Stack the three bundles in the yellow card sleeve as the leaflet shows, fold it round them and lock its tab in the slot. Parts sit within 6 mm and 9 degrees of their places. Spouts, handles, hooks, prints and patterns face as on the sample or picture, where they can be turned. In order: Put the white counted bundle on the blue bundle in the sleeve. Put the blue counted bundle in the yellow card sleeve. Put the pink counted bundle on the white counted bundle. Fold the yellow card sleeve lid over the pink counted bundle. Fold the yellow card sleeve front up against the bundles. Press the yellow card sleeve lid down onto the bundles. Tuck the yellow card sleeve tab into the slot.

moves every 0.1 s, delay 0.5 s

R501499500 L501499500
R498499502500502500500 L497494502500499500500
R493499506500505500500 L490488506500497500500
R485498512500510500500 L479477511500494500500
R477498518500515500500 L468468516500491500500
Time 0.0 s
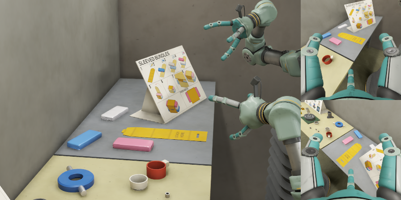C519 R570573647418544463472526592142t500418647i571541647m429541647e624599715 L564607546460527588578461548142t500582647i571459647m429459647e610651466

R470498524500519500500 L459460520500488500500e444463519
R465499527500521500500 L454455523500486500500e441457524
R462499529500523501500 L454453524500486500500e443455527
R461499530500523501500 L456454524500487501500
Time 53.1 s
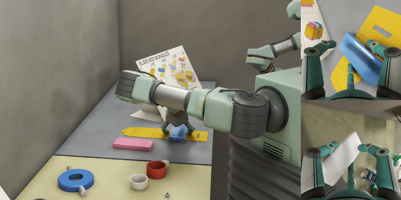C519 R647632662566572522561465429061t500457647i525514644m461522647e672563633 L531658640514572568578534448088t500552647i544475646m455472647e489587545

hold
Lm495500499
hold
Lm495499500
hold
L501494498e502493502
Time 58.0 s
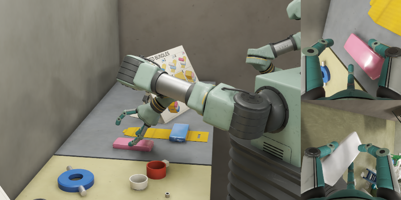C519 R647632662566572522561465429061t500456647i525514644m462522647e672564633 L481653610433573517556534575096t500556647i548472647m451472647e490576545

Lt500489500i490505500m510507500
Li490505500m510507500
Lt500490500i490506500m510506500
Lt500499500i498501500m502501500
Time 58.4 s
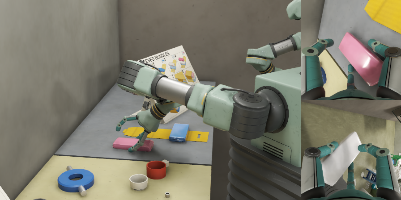C519 R647632662566572522561465429061t500456647i525514644m462522647e672564633 L481658610433573517556534575096t500555647i548472647m452471646e491581547

Lt500496499i496503499m505503499
Lt500493498i492504498m509506498
Lt500491498i491505498m511507498
Lt500489498i491505498m513509497
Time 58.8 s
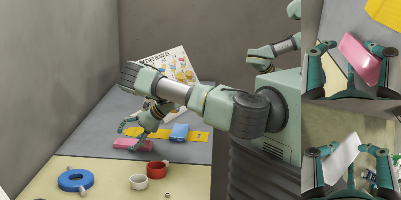C519 R647632662566572522561465429061t500456647i525514644m462522647e672564633 L481659610434573517556534575076t500546647i540477647m460477647e491581547

Lt500489499i493504499m512511498
Lt500489498
Lm510513497
hold
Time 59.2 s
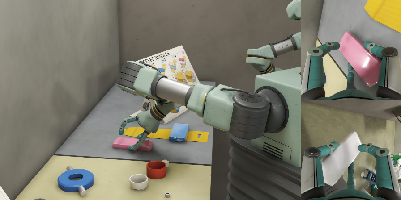C519 R647632662566572522561465429061t500456647i525514644m462522647e672564633 L481659610433573517556534575070t500544647i535480646m462477646e491581547

hold
R490499496500497500500 L500487499
R478499493500494500500 L500475499500501500500i501500500m509514497
R461500490500490500500 L499458498500502500500
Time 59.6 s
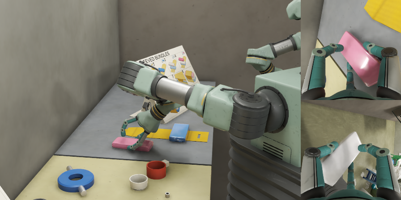C519 R647632662566572522561465429061t500456647i525514644m462522647e672563633 L481659610433573517556534575060t500543647i525485644m465476647e491581547

R448500487500487500500 L497446496500504500500
R438501484500484500500 L492437493500508500500
R433502483500482500500 L487432489500512500500
R430502482500481500500 L481431485500518500500
R429502482500481501500 L477431483500522500500
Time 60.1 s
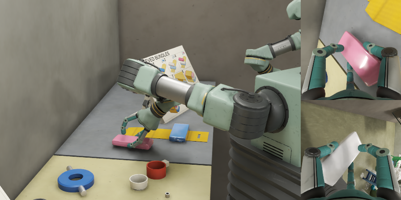C519 R643632661565572524563465431061t500456647i525514644m462522647e670563634 L481655610433573517557534575060t500543646i525486644m464476647e490579546

R429502482500481501500 L476434482500524500500
R429502482500481501500 L477439483500523500500m509514497
R430502483500481500500 L482449486500519500500
R430502483500481500500 L487461490501514500500
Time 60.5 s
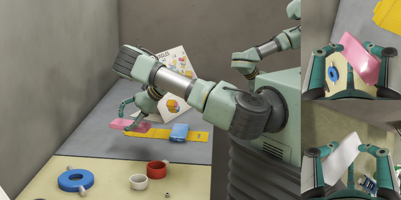C519 R624633657561572534574465443061t500456647i525514644m462522647e656563635 L479637609435573523563534570061t500543646i525486644m464477647e488567539

R430502484500481501500 L493475494501509500500
R431503483500481501500
R431503484500481501500
R431502484500481501500
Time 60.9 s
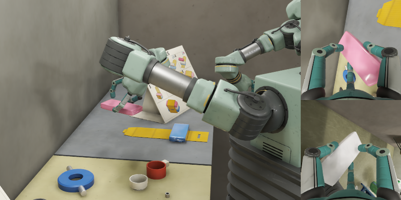C519 R602634653552572546584465459061t500456647i525514644m462522647e638563633 L472617604443573538578534552061t500543646i525486644m464477647e482558519

R431502484500481501500
R431502483500481500500 Lm509514497
R432502483501481500500
R432502484501481501500
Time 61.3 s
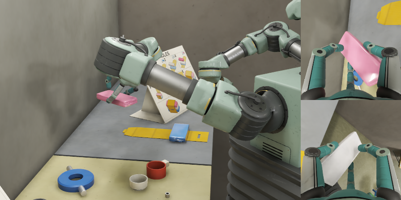C519 R579635648542572556591465477061t500456647i525514644m462522647e620565628 L469609602447573544583534544061t500543646i525486644m464477647e480556509

R437505485501482501500
R444509487500484501500e468525477
R461515490500488501500
R478519494
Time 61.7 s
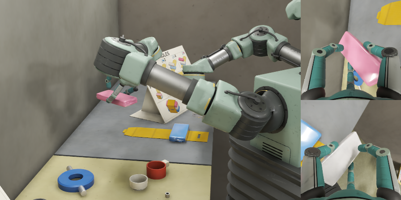C519 R559636644531572562593465494061t500456647i525514644m462522647e605567620 L469609602447573544583534544061t500543646i525486644m463477647e480556509

R492516498
hold
R501502499
hold
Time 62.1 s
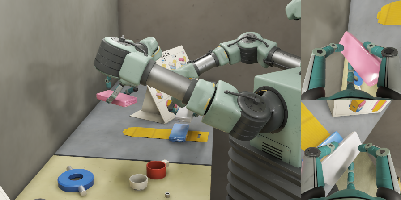C519 R538638640519571567593465511061t500456647i525514644m462522647e592572612 L469609602447573544583534544061t500543646i525486644m463478647e480556509

hold
hold
hold
R503498500
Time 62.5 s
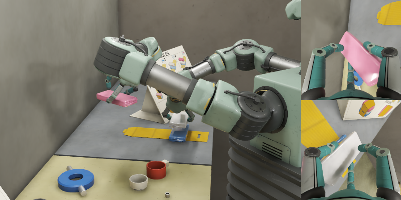C519 R531644639514572568592465517061t500456647i525514644m462522647e589577610 L469609602447573544583534544061t500543646i525486644m463478647e480556509

L503498500
hold
hold
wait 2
R502504500
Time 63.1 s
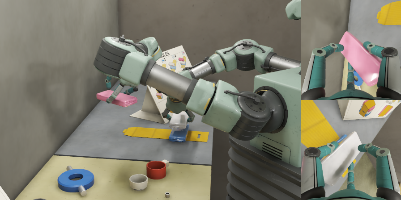C519 R531644638514572568592466517061t500456647i525514644m462522647e589578610 L469609602447573544583534544061t500543646i525486644m463478647e480556509

R502510500
R502516500
R502517499
R501517499
R502515499500500500500t500508499m509491498
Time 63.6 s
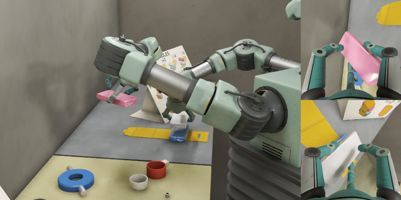C519 R532644638514572568592466517061t500456647i525514644m462522647e589578610 L469609602447573544583534544061t500543646i525486644m463478647e480556510

R501510499t500503500m503497500
Rt500499500i501500500m499500500
Rt500498500i502501500m498501500 L502497499
Rt500497500i503502500m497501500
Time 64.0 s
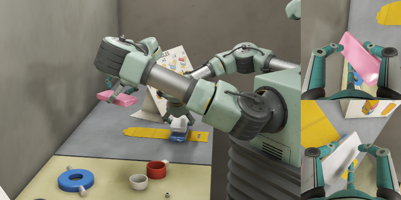C519 R532648639514572568592466517061t500456647i525514644m462522647e589580610 L469609603447573544583534544061t500543646i525486644m463478647e480556510

Rt500496500i504503500m496501500
Rt500492500i515509502m493504500
Rt500496499i515509502m496502499
Ri512507502m499501500
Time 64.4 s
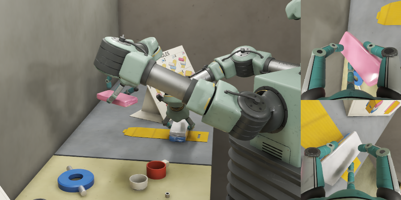C519 R532653639514572568592465517064t500455647i526515644m461523647e588584610 L469609602447573544583534544061t500543646i525486644m463478647e480556510

Rt500501500m501500500
Ri503502500
hold
hold
R502488500
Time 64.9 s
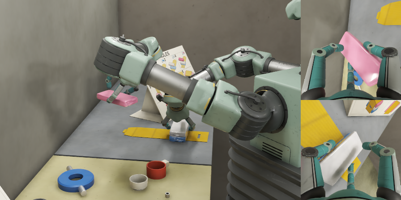C519 R532653639514572568592465517079t500448647i535520645m456526647e588584610 L469609602447573544583534544061t500543646i525486644m463478647e480556510

R502478500
R502463500
R502457499
R502457499
R502464499
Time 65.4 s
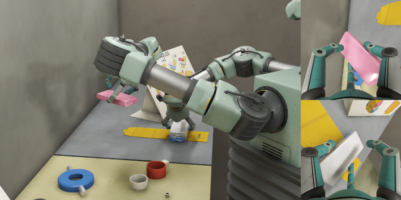C519 R532653639514572568592465517086t500449647i544526646m456526647e588584610 L469609602447573544583534544061t500543646i525486644m463478647e480556510

R502476499
hold
hold
hold
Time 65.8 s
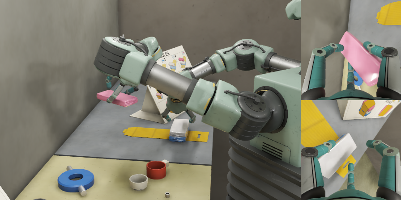C519 R532643639514572568592465517086t500449647i544526646m456526647e589577610 L469609602447573544583534544061t500543646i525486644m463478647e480556510

hold
B501500496
B503499485
B506497469
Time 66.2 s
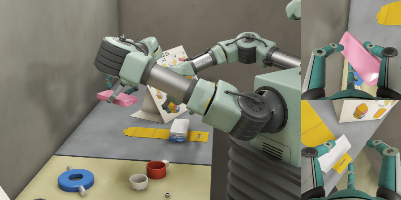C519 R532636639514572568592465517086t500449647i544526646m456526647e590571609 L469609602447573544583534544061t500543646i525486644m463478647e480556510

R502499502 B509495453
B512494440
B514493430
B515493425
B515492424
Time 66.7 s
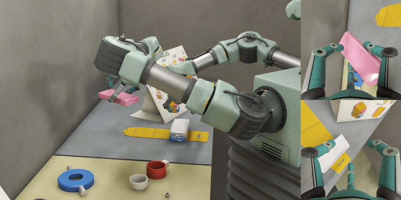C519 R535635641516571568593465515086t500449647i544526646m456526647e591571610 L471609606448572546584534542061t500543646i525486644m463478647e480556512

B514493427
B512493434
B510495445
B508496460
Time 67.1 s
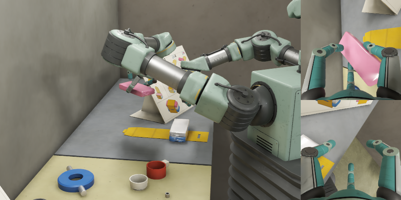C519 R558635659527572564594465499086t500449647i544526646m456526647e607571617 L489609636457573554590534527061t500543646i525486644m463478647e482556538

B505498477
L499498498500500500500
hold
hold
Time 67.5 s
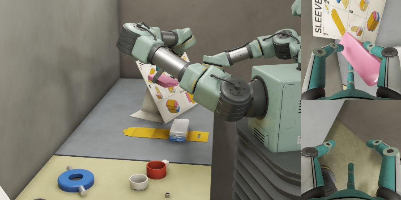C519 R588635673539572558592465480086t500449647i544526646m456526647e628571623 L516609663468573561594534509061t500543646i525486644m463478647e489556570

hold
hold
L503499500
hold
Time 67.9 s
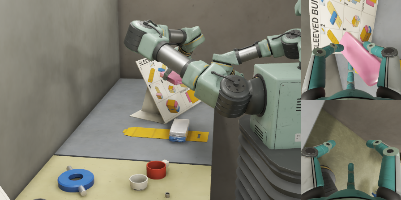C519 R597635676543572555590465475086t500449647i544526646m456526647e636571624 L525609671472573563594534503061t500543646i525486644m463478647e494556582

hold
hold
hold
hold
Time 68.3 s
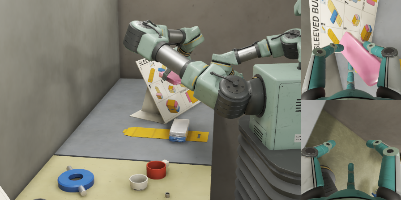C519 R597635676543572555590465475086t500449647i544526646m456526647e636571624 L524609670472573563594534503061t500543646i525486644m463478647e494556582

hold
L503501493500504500500
L504506485500508500500
L506511475500513500500
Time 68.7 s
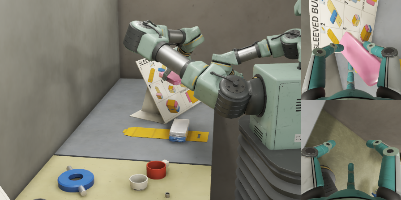C519 R597635676543572555590465475086t500449647i544526646m456526647e636571624 L524609670472573563594534503061t500543646i525486644m463478647e494556582

L507515467500517500500
L509519461500521500500
L509521458500524500500
L510523456500525500500
L510523455500526500500
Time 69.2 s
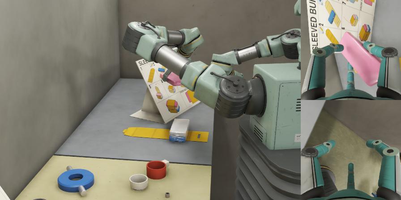C519 R597635676543572555590465475086t500449647i544526646m456526647e636571624 L525611668474573564594534499061t500543646i525486644m463478647e493557581

L511525455500525500500
L510527457500524500500
L508533466500520500500
L506537475500514500500
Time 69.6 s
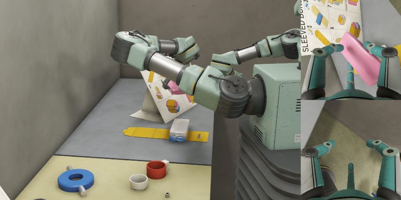C519 R597635676543572555590465475086t500449647i544526646m456526647e636571624 L527617657489573568591534478061t500543646i525486644m463478647e484563571

L504537486499508500500e496517494
L503531493
L502520497
hold
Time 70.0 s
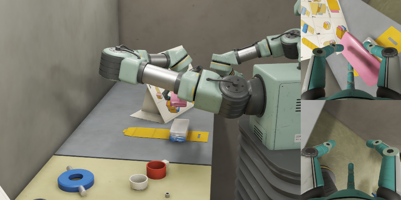C519 R597635676543572555590465475086t500449647i544526646m456526647e636571624 L531625643507572569582534455061t500543646i525486644m463478647e475572558

hold
hold
hold
hold
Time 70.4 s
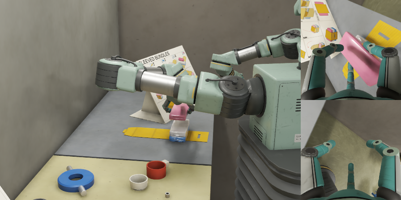C519 R597635676543572555590465475086t500449647i544526646m456526647e636571624 L532637639514573567577534447061t500543646i525486644m463478647e473579553

L501504500
L501510500500499501500
L501516500e501512506
L501518499e500515504
L501517499
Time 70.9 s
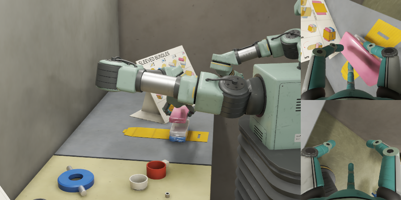C519 R597635676543572555590465475086t500449647i544526646m456526647e636571624 L532639639514573567577534447061t500543646i525486644m463478647e473580553

L500514499
L501509499
hold
hold
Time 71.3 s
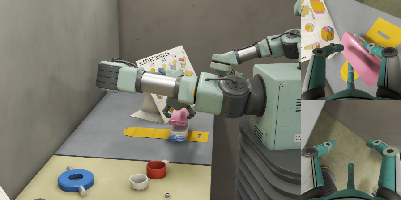C519 R597635676543572555590465475086t500449647i544526646m456526647e636571624 L532642639513573567578534447061t500543646i525486644m463478647e473581554

hold
hold
Lt500492500i502499501m510509498
Lt500501503i513492505m499503502
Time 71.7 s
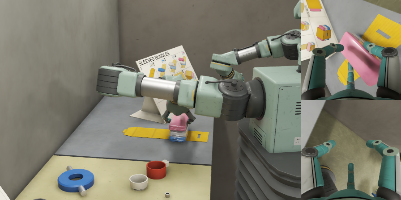C519 R597635676543572555590465475086t500449647i544526646m456526647e636572623 L531647639513573567578534447061t500543646i525486644m463478647e473585555

Lt500521504i524486506m484494504
Lt500532501i537478502m470484501
L501499499t500531497i533481497m475484498
Lm482488496
Lt500508497
Lt500503499i504498499
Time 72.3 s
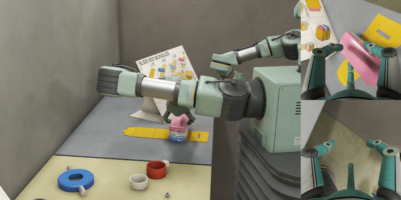C519 R597635676543572555590465475086t500449647i544526646m456526647e637572623 L532647639513573567578534447066t500545648i529483646m462478647e473585555

hold
hold
R500499496499498501500t500508500i493495501m507496500 L501488499t500487500i492504500m507504500
R498499493499495502500t500512500i489494501m510494500 L501477499i489506500m510506500
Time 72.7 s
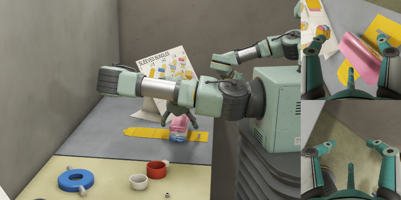C519 R597635676543572555590465475086t500449647i544526646m456526647e636572623 L532647639513573567578534447140t500579648i567461648m433462648e473585555

R495500490497492503500t500512500i490494500m510494500 L499464500500498499500t500490499i491505499m509505499
R493501487496489504500t500511500i490494500m510494500 L496460501498496498500t500494499i491505499m508505499
R491502485495487504500t500508498i490494497m510494497 L492465502496492497500t500495500i490506500m509505500
R489503483495485505500t500503500i497499500m503498500 L487475504494488496500t500495500i489506500m510506500
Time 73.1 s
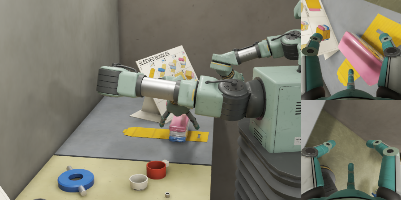C519 R597635676543572555590465475086t500449647i544526646m456526647e636572623 L532647639513573567578534447142t500582647i571459647m429459647e473585555

R489503482495485505500t500507498i493496498m507495498 L484486505493486495500t500494500i489506500m510506500
R489503482495484505500t500515496i483490494m517490494 L482493505492484495500t500493500i490506500m510505500
R489502482495484505500t500503499i496497499m504497499 L481500505491484494500t500492500i490506500m510506500
R489502482495484505500t500494502i507504502m494504502 L481503505491484494500t500492500i490506496m510506498
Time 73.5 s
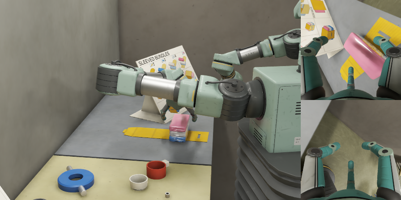C519 R595636674538573556592467481063t500461647i534520647m465520647e639571624 L531641639513573567578534448122t500569647i560465647m440466647e473583553

R489502482494485505500m490506504 L481506505491484494500t500492500i490506492m510506494
R489502483494485505500 L481507505491484495500t500491500i489507487m511506489
R489503483494485505500 L481507505491484495500t500490498i490506490m511506488
R489503483495484505500t500499500 L481507506491483495500t500488493i490506494m510505492
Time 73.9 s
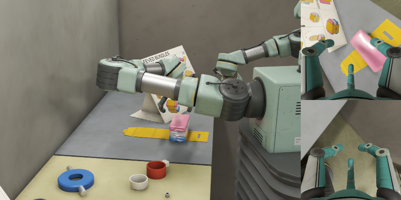C519 R591637669524579557596471499036t500473644i522513644m478513644e644571626 L526634641508577563587526457095t500560647i545474646m453473647e473580554

R489503483495484506500 L481507506492483494500t500488489i491505498m509505496
R489502483495484506500 L481508506492483494500t500488489i495503500m505503499
R489502482494485505500 L481508505492484494500t500490493i496502500m505503500
R489503482494485505500 L481508505491484495500t500492497
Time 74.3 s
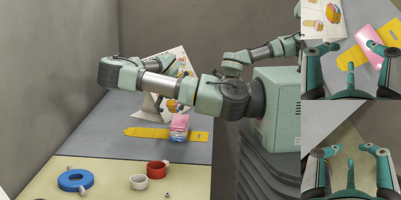C519 R587638664512582556596476515047t500468646i527516646m473515646e649572627 L520635642503582557594517469071t500551647i533481641m465480643e474579556

R489503483494485505500 L480507505491484495500t500494499
R488503483495484505500 L480507506491484495500t500495500
R489503483495484505500 L480507506491484494500t500496500
R489503483495484505500 L481507506492484494500t500496499i498501499m502501499
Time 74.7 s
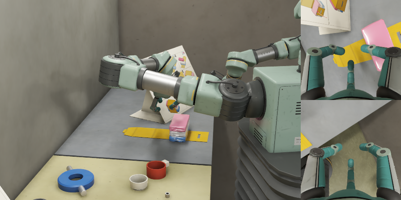C519 R582640658496586551592484535049t500467646i529517646m472516647e654574629 L513639644499588548599508488039t500533636i521488633m478487633e475578558

R489502483495484506500 L480508505492484494500t500495498i495503497m505503497
R489503483494485506500 L481508505492484495500t500499500i500500501m501500500
R488502484494485506500 L480508505491484495500t500501501i501499501m499499501
R488503483494485505500 L480507506491484495500
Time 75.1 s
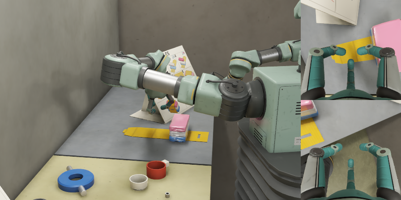C519 R578641653485588545587490548049t500467646i529517646m472516647e657578630 L507641646497592539600503502030t500525633i519489633m481489633e476578562

R488503484495484505500 L480508506491484494500
R489503483495484505500 L480507506492483494500i501500500
R489503483495484505500 L480507505492483494500
R489503483495484505500 L481507505492484495500
